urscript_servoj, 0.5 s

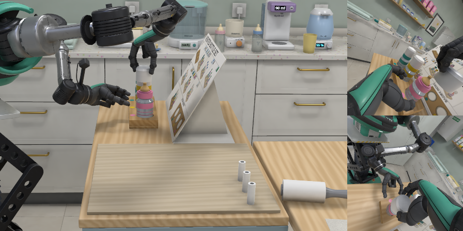R joints 115 58 -109 91 138 -81 -79, 451 -214 199, 0 0 -100, -28 96 0, 44, tips 15 16 124, 24 75 125, 7 75 126, -10 42 56, -22 41 51. L joints 84 -12 -116 98 -164 111 20, 419 -158 88, 80 -48 -36, -52 -86 0, 66, tips 15 -6 124, 24 -87 126, 7 -88 125, -10 -40 66, -22 -39 59. Torso joints 313. Base. Camera -542 -1703 642, 57 76 -32, 80 -59 2
servoj([2.0101, 1.0106, -1.9056, 1.5818, 2.4001, -1.4067, -1.3722]) # right
rq_move(138) # right
set_thumb([0.015, 0.016, 0.124]) # right
set_index([0.024, 0.075, 0.125]) # right
set_middle([0.007, 0.075, 0.126]) # right
set_ring([-0.010, 0.042, 0.056]) # right
set_little([-0.022, 0.041, 0.051]) # right
servoj([1.4696, -0.2075, -2.0306, 1.7034, -2.8545, 1.9371, 0.3427]) # left
rq_move(79) # left
set_thumb([0.015, -0.006, 0.124]) # left
set_index([0.024, -0.087, 0.126]) # left
set_middle([0.007, -0.088, 0.125]) # left
set_ring([-0.010, -0.040, 0.066]) # left
set_little([-0.022, -0.039, 0.059]) # left
set_torso([0.313])
set_base([0.000, 0.000, 0.0000])

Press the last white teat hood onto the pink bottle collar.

servoj([1.9172, 0.8882, -1.8808, 1.4737, 2.4026, -1.3916, -1.4559]) # right
rq_move(177) # right
set_thumb([0.016, 0.028, 0.123]) # right
set_index([0.023, 0.070, 0.125]) # right
set_middle([0.006, 0.069, 0.124]) # right
set_little([-0.021, 0.041, 0.051]) # right
servoj([1.4704, -0.2063, -2.0305, 1.7050, -2.8547, 1.9367, 0.3431]) # left
set_ring([-0.010, -0.040, 0.065]) # left
set_little([-0.021, -0.039, 0.059]) # left
set_base([0.000, 0.000, -0.0003])
